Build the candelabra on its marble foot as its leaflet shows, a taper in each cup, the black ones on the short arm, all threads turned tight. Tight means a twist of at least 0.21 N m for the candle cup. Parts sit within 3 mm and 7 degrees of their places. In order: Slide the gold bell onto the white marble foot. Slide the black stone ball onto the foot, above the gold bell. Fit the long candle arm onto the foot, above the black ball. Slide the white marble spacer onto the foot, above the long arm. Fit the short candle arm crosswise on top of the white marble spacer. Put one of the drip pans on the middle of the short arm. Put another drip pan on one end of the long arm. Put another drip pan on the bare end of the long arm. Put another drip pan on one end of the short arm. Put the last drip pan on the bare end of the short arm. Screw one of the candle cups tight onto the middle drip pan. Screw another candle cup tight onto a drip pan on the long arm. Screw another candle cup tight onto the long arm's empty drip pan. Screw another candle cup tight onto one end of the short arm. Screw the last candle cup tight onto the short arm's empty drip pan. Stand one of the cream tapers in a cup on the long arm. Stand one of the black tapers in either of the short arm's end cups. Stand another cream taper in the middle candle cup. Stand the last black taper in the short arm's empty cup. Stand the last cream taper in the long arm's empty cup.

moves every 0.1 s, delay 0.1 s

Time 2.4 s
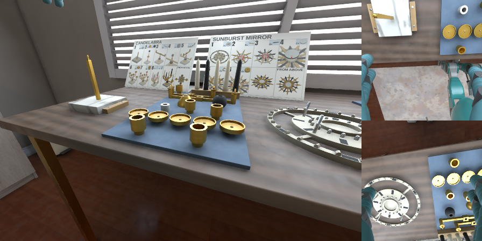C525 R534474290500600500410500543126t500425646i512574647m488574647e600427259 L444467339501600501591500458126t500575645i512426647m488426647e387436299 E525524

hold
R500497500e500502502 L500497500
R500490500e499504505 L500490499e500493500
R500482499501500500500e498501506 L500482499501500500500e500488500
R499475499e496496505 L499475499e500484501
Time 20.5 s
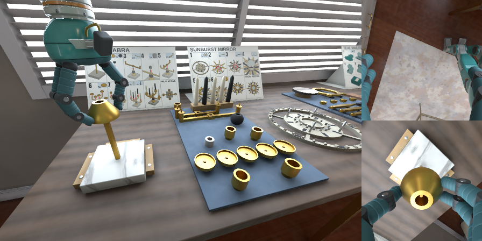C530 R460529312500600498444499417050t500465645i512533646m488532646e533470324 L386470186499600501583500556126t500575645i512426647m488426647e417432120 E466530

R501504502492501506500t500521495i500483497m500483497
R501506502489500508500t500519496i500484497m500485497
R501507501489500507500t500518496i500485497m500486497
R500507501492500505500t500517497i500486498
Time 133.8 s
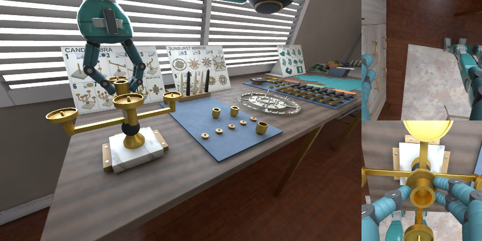C530 R468522327500600504578498562030t500476644i512525646m488522646e541477326 L389470185499600501583500556126t500575645i512426647m488426647e421433120 E466530

R502500501500445500500m500501500e506494502
R502500501500445500500
R501500502499445500500
R501501503499445499500
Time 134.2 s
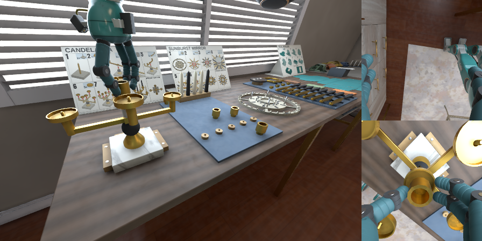C530 R469522327497600502511498599033t500474645i512526646m488523646e544475326 L389470185499600501583500556126t500575645i512426647m488426647e421433120 E466530

R500500503500445499500
R500500502500445500500t500502499
R499500502500445500500t500503499e499495500
R499500502500445499500
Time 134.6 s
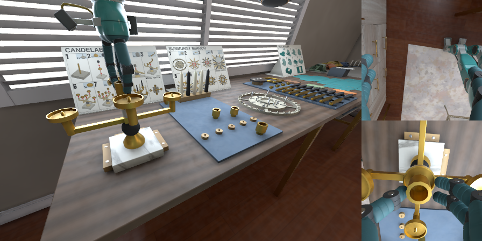C530 R469522328498600499435499576033t500474645i512526646m488523646e544475326 L389470185499600501583500556126t500575645i512426647m488426647e421433120 E466530

R499500502501445499500
R498501501501445500500
R498500501500445500500t500499500m500502500
R498500501500444500500t500498501i500501500m500503500
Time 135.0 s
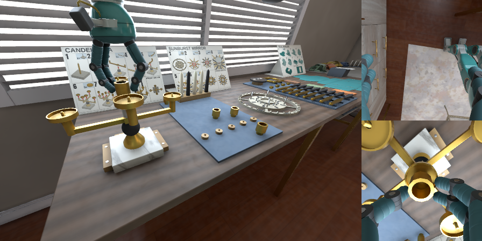C530 R469522329500600499400500503031t500476644i512526646m488523646e542473326 L389471185499600501583500556126t500575645i512426647m488426647e421433120 E466530

R499500500501445500500t500497501e498494500
R499500500501445500500t500497501
R499499500501445500500m500501501
R499500499500445500500i500499500
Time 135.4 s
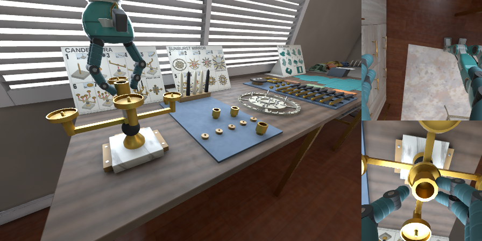C530 R468522329500600500430500429036t500474645i512528646m488526646e541471326 L389470185499600501583500556126t500575645i512426647m488426647e421433120 E466530

R499500499500445500500
R500500499500445500500
R500500499500445500500i500497500e500496501
R500500499500445500500
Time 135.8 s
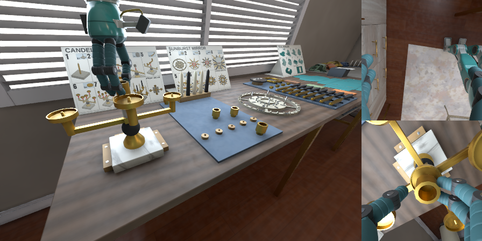C530 R467522329501600500505500400038t500473645i512529647m488527647e541471326 L389471185499600501583500556126t500575645i512426647m488426647e421433120 E466530

R500500499500445500500i500497500
R500500499501446500500i500497500
R500500499500449500500i500499500m500500499
R501500499500455500500e502497500
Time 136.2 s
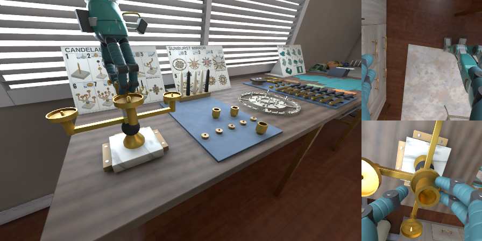C530 R467522328500600501577500436037t500473645i512526647m488527647e541470326 L389470185499600501583500556126t500575645i512426647m488426647e421432120 E466530

R501500499500466500500i500501500
R500500499500477501500
R500501499500488500500
Rm500500501
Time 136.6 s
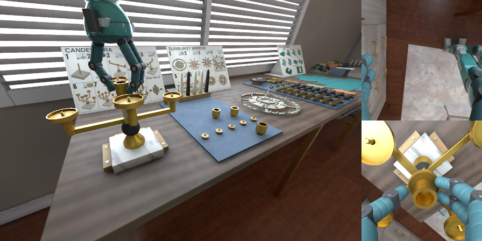C530 R468522328500600501599500483037t500473645i512526647m488527646e542470326 L389471185499600501583500556126t500575645i512426647m488426647e421433120 E466530

hold
hold
R500500500500503500500t500507501i500491500m500492500
R500500500500506500500t500511501i500488500m500487500
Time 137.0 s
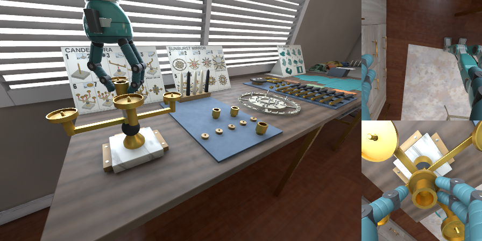C530 R468522328500600501599500486037t500473645i512526647m488527647e542470326 L389471185499600501583500556126t500575645i512426647m488426647e421433120 E466530

R500500501500510500500t500512500i500488500m500487500
R500500501500514501500t500501499i500499499m500497499
R500501500500523501500t500511494i500493496m500488495
R500501500500532500500t500522488i500484492m500479490
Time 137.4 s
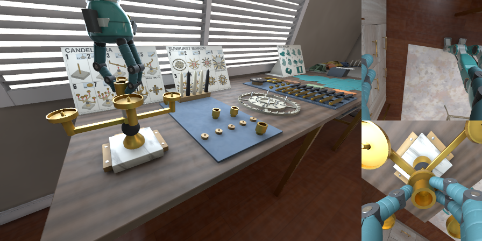C530 R468522328500600501595500469024t500479646i512519647m488523648e542470326 L389470185499600501583500556126t500575645i512426647m488426647e420433120 E466530

R500500501499543500500t500527485i500480491m500475489e500499500
R500499500500551500500
R501499499500555500500t500527487i500479492m500472489
R501499499500556501500t500527487
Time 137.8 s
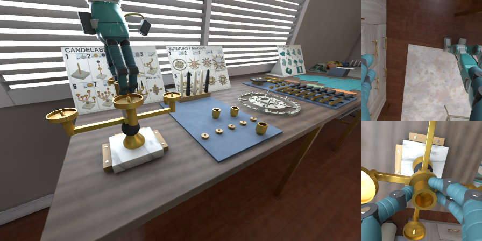C530 R469523328501600501555500417020t500482644i512517645m488522647e542470326 L389470185499600501583500556126t500575645i512426647m488426647e421433120 E466530

R500499499500556500500
R500499499500556500500e500499500
R500499499501556500500
R499499499501555500500
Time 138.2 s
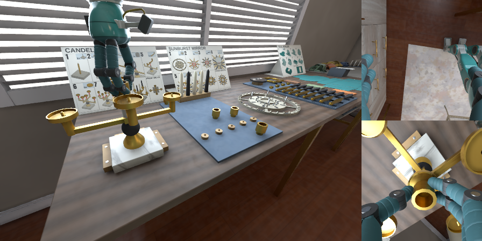C530 R469523327501600500476500403020t500482644i512516646m488522647e543471326 L389470185499600501583500556126t500575645i512426647m488426647e421433120 E466530

R499499499500556500500
R499499499500556500500
R498499499500556500500
R498499500500555500500e500499500
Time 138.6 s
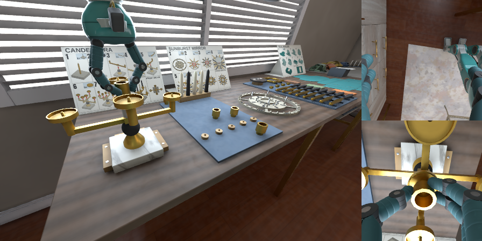C530 R469523326501600499412500452020t500482644i512516646m488522647e543473326 L389471185499600501583500556126t500575645i512426647m488426647e421433120 E466530

R498499500500555500500
R498499500501556500500
R498499500501556500500
R498499501500556500500
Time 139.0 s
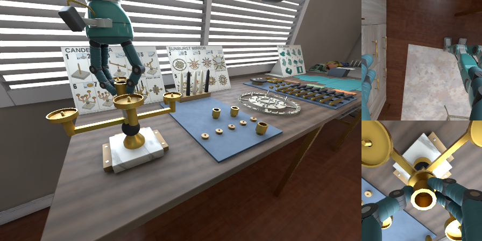C530 R469523326500600499405500532020t500481644i512516646m488521647e542473326 L389471185499600501583500556126t500575645i512426647m488426647e421433120 E466530

R498499501499555500500
R499499501500555500500e499500500
R499499501500555500500
R499499501500556500500
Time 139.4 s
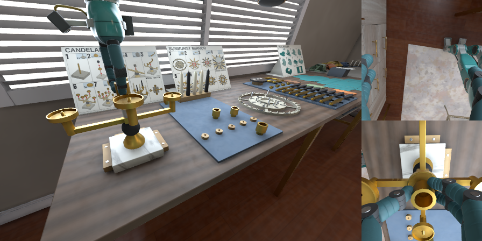C530 R468523326499600500460500591020t500481644i512516646m488521647e542474326 L389471185499600501583500556126t500575645i512426647m488426647e421433120 E466530

R499499501500556500500t500526488i500483493m500475490
R499499501500555500500t500520491i500488495m500479492
R499499501499555500500t500519492e499500500
R500499501499555500500
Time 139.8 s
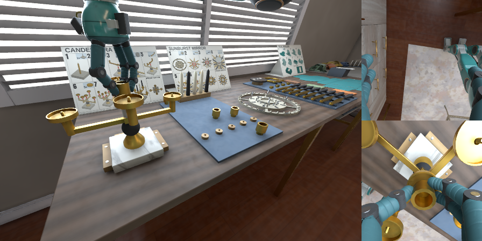C530 R467523327499600500540500592020t500481644i512516646m488522647e541476326 L389470185499600501583500556126t500575645i512426647m488426647e421433120 E466530

R500499501500550500500
R500499501500544500500
R500499500500531500500t500523489i500485494m500477491
R499499500500519500500t500526488i500483493m500475490
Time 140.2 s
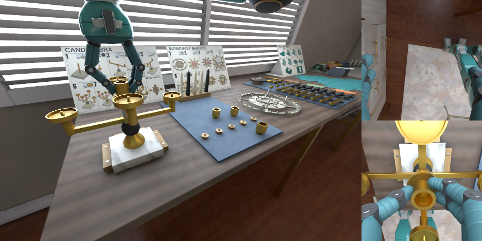C530 R468523328499600501590500544021t500481645i512516646m488522647e541477326 L389470185499600501583500556126t500575645i512426647m488426647e421433120 E466530

R499499499500509500500t500523490i500485494m500477491
R499499499t500525488i500483493m500475490
Rt500528485i500480491m500472488
hold
Rt500521490i500485494m500479492
R499499499500497500500t500507497i500495498m500492498
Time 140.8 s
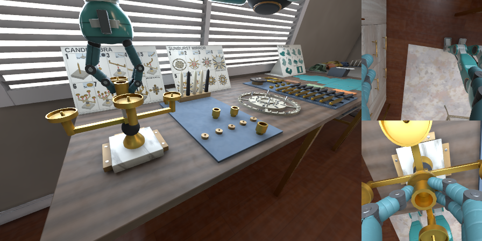C530 R467523328500600501595500532020t500482644i512516646m488522647e541477325 L389470185499600501583500556126t500575645i512426647m488426647e421433120 E466530

R499499499500494500500t500499500i500501500m500501500
R500499498500490501500t500498500i500502500m500502500
R500499498500485501500t500497500i500503500m500503500
R501500498500477500500t500496500i500503500m500503500
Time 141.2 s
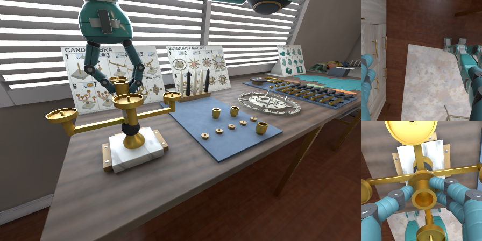C530 R467522327499600501592500540024t500480645i512519646m488524647e541477325 L389470185499600501583500556126t500575645i512426647m488426647e421433120 E466530

R501500498500468500500t500493501i500507500m500505500
R501500498500457500500i500507500m500502500e502494501
R501500499500449500500
R502500500500446500500i500502500
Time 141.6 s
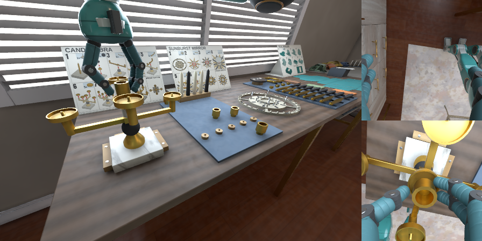C530 R468522326499600500563500577036t500474645i512525646m488528647e541476326 L389470185499600501583500556126t500575645i512426647m488426647e421433120 E466530

R502501500500446500500
R501500500500445500500
R501500500500444500500
R501500501500444500500e501494501
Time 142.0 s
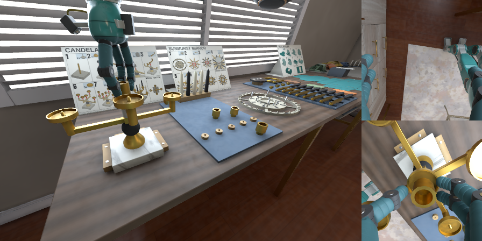C530 R468523326499600499487500599038t500472646i512527646m488528647e542475326 L389471185499600501583500556126t500575645i512426647m488426647e421433120 E466530

R501500501500445500500
R501499501500446500500
R501500500500445500500
R500500501500444500500
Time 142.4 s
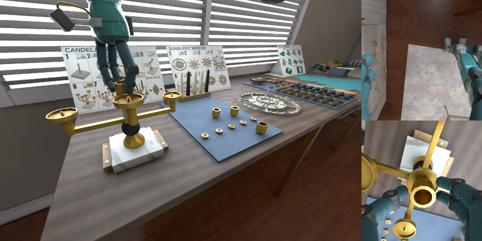C530 R469522327500600499418501558038t500472646i512527646m488528647e542473326 L389470185499600501583500556126t500575645i512426647m488426647e421433120 E466530

R500500501500445500500
R500500501500445500500e500495500
R500500500500445500500
R499499500500445501500
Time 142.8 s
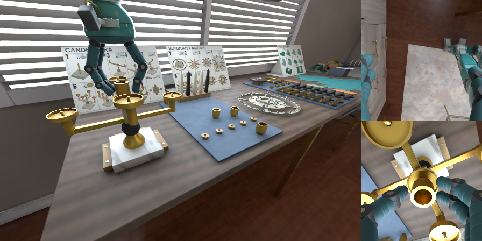C530 R469523327501600499402501479038t500472646i512527646m488528647e542472326 L389470185499600501583500556126t500575645i512426647m488426647e421433120 E466530

R499500500500445500500
R499500501500445500500
R499500501500445500500
R499500500500445501500e501495501
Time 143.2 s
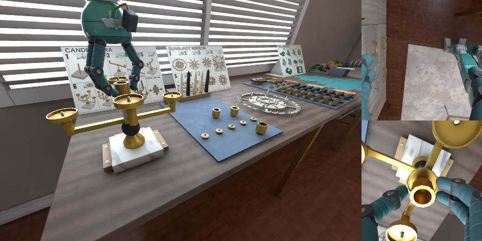C530 R469523327501600500450500414038t500472646i512527646m488528647e542472326 L389471185499600501583500556126t500575645i512426647m488426647e421433120 E466530

R499500500500445501500
R500500500501445500500
R500500499501445500500
R499500499500444500500
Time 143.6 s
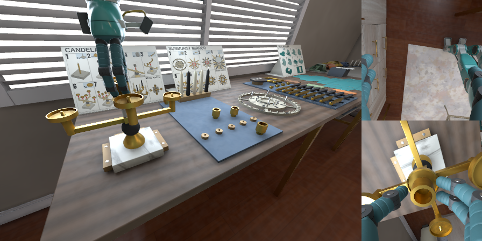C530 R468522327501600501529500404038t500472646i512527646m488528647e542470326 L389470185499600501583500556126t500575645i512426647m488426647e421432120 E466530

R499500500500444500500
R500500500500446500500e501496500
R500500499500450500500
R500499499500469500500
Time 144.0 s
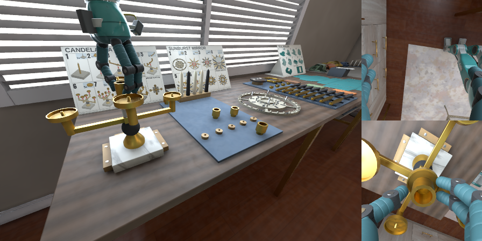C530 R468523327500600501590500457038t500472646i512527646m488528647e542470326 L389470185499600501583500556126t500575645i512426647m488426647e421432120 E466530

R500500500500488500500
hold
hold
R500500500500504500500t500504500i500496500m500494499
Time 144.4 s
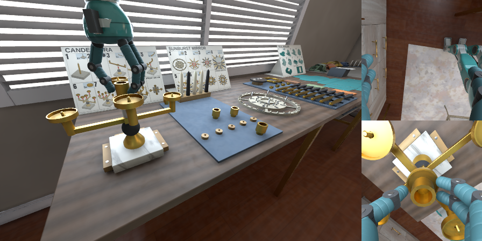C530 R468523327500600501599500484038t500472646i512527646m488528647e542470326 L389471185499600501583500556126t500575645i512426647m488426647e421433120 E466530

R500500500500507500500t500512500i500489500m500487499
R500500500500510500500t500512500i500489501m500487500
R500500500500514500500t500505500i500489500m500493500
R500500500500522500500t500506497i500497498m500496498
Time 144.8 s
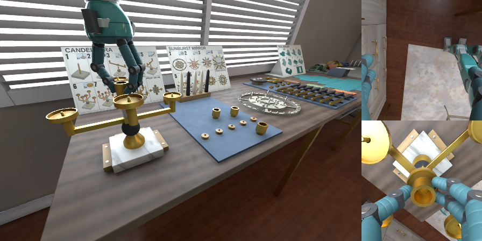C530 R468522327500600501597500475024t500479646i512521647m488520647e542470326 L389471185499600501583500556126t500575645i512426647m488426647e421433120 E466530

R500501501500532500500t500518491i500488494m500487494
R499501501500543500500t500529485i500481491m500479490
R500500501500551500500t500531483i500478490m500477489e499499500
R500499500500554500500t500530484i500477490m500476489
